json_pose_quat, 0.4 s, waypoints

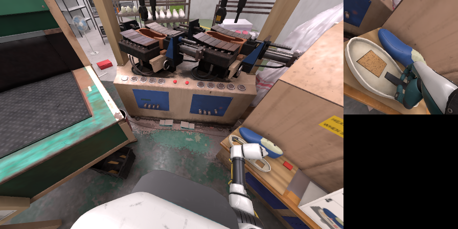R 475 -364 751, -8 -22 -97, 81 -58 7, 6, tips 18 32 106, 18 61 108, 6 45 63, -10 43 56, -22 42 51. Base. Head 19 50. Camera 72 22 1478, 59 21 -78, 33 -94 -1
{"arm": {"position": [0.475, -0.364, 0.751], "rotation": [0.082, 0.884, 0.451, -0.088], "gripper": 0.006, "thumb": [0.018, 0.032, 0.106], "index": [0.018, 0.061, 0.108], "middle": [0.006, 0.045, 0.063], "ring": [-0.010, 0.043, 0.056], "little": [-0.022, 0.042, 0.051]}, "base": [0.000, 0.000, 0.000], "head": [0.336, 0.871]}

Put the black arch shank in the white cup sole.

{"arm": {"position": [0.477, -0.362, 0.749], "rotation": [0.054, 0.883, 0.455, -0.101], "gripper": 0.000, "thumb": [0.018, 0.037, 0.104], "index": [0.019, 0.055, 0.105], "middle": [0.006, 0.044, 0.063]}}
